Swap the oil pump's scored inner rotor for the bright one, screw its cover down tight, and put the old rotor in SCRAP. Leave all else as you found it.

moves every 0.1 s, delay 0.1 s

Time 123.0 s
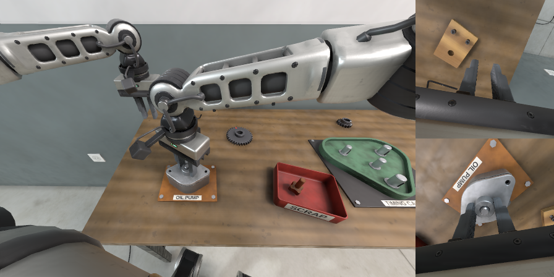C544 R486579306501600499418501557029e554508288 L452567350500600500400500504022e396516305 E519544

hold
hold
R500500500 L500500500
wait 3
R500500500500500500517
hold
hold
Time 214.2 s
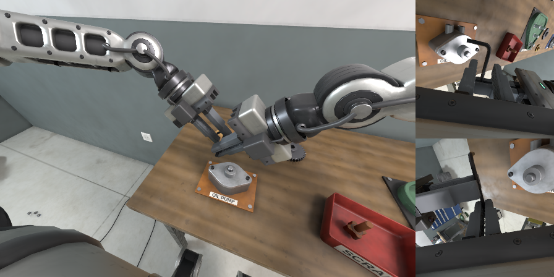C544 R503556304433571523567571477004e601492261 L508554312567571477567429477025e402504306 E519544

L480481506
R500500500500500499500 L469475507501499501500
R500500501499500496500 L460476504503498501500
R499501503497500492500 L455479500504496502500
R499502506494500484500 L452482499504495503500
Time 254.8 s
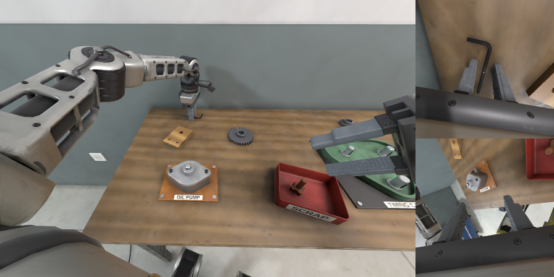C544 R546544290433568529565573479060e627523219 L482594387500600500477500403026e445524327 E519544

L500498500
L500493500
L500486500500500500524
L500479500
L500472500
L500464500
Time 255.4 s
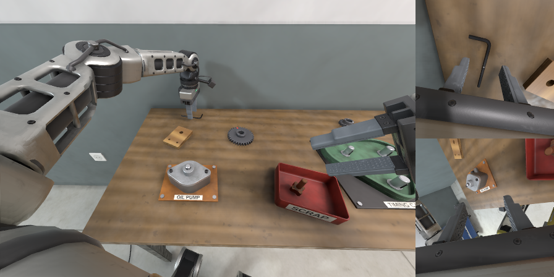C544 R546544290433568529565573479060e627523219 L482587387500600500477500403050e444520326 E519544

L500462500
L500470500e503484498
L500482500
L500492500
hold
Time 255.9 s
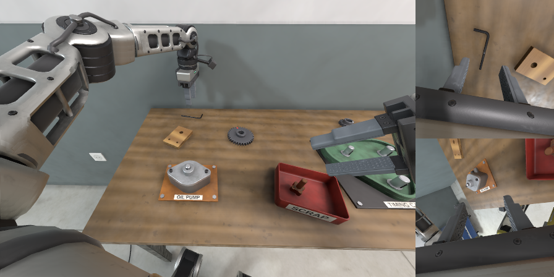C544 R546544290432568529565573479060e627523219 L482572387500600500477500403050e445513325 E519544

hold
hold
hold
hold
hold
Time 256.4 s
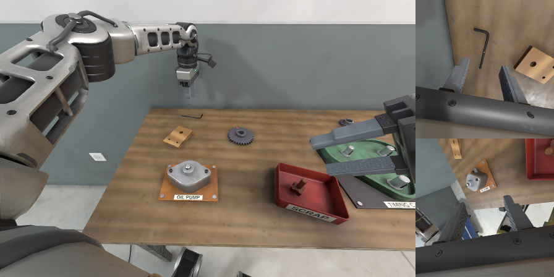C544 R546544290433568529565573479060e627523219 L482571387500600500477500403050e445513325 E519544

hold
hold
hold
hold
hold
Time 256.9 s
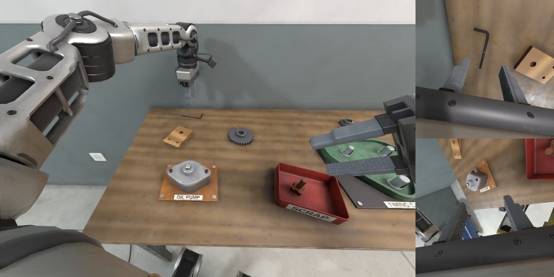C544 R546544290433568529565573479060e627523219 L482572387500600500477500403050e445513325 E519544

done
